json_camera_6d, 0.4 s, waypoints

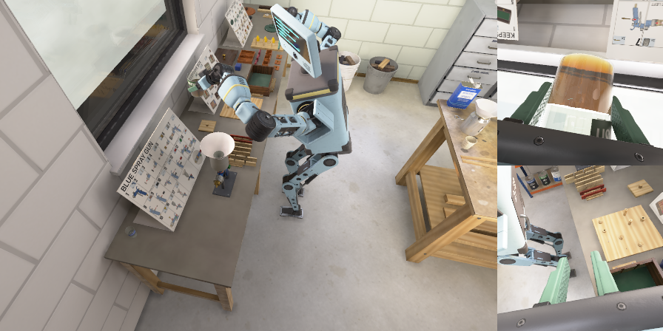R 213 -750 1724, -24 97 11, -95 -25 18, 30. L -256 -391 1317, -71 6 71, -48 69 -54, 74. Base. Camera 2079, 1 -61 -79
{"right": {"position": [0.213, -0.750, 1.724], "rotation": [-0.198, 0.063, -0.978, -0.951, -0.253, 0.176], "gripper": 0.030}, "left": {"position": [-0.256, -0.391, 1.317], "rotation": [0.521, 0.717, 0.463, -0.479, 0.695, -0.537], "gripper": 0.074}, "base": [0.000, 0.000, 0.000]}

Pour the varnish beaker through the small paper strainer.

{"right": {"position": [0.213, -0.751, 1.725], "rotation": [-0.198, 0.063, -0.978, -0.951, -0.253, 0.176], "gripper": 0.030}, "left": {"position": [-0.256, -0.390, 1.317], "rotation": [0.522, 0.718, 0.462, -0.479, 0.694, -0.537], "gripper": 0.069}, "base": [0.000, 0.000, 0.000]}
